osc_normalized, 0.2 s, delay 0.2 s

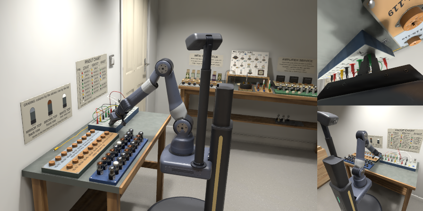R 550 -63 62, 60 -34 -73, 50 87 1, 10. Base. Camera -168 1675 767, 21 -93 -29, -97 -23 3

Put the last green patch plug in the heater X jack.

[0.000, 0.000, 0.000, 0.000, 0.000, 0.000, 0.63, 0.000, 0.000, 0.000]
